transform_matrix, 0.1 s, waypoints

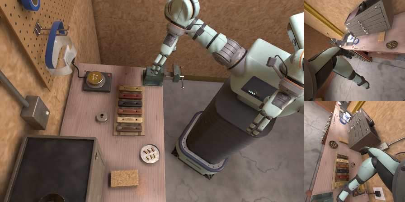R 330 -412 288, 0 0 -100, 100 0 0, 81, tips 12 -31 89, 18 110 90, 3 110 92. L 402 -55 374, 0 0 -100, -100 0 0, 81, tips 13 10 103, 18 -89 104, 3 -89 105. Camera 828 -218 915, -46 -19 -87, -56 82 11
right matrix: -0.004 1.000 -0.002 0.330 1.000 0.004 0.002 -0.412 0.002 -0.002 -1.000 0.288; gripper: 0.081; thumb: 0.012 -0.031 0.089; index: 0.018 0.110 0.090; middle: 0.003 0.110 0.092
left matrix: 0.000 -1.000 -0.002 0.402 -1.000 0.000 0.002 -0.055 -0.002 0.002 -1.000 0.374; gripper: 0.081; thumb: 0.013 0.010 0.103; index: 0.018 -0.089 0.104; middle: 0.003 -0.089 0.105

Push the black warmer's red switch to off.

right matrix: -0.001 1.000 -0.001 0.335 1.000 0.001 0.001 -0.427 0.001 -0.001 -1.000 0.276; thumb: 0.013 -0.020 0.098; index: 0.018 0.097 0.099; middle: 0.003 0.098 0.101
left matrix: 0.000 -1.000 -0.001 0.402 -1.000 0.000 0.001 -0.055 -0.001 0.001 -1.000 0.374
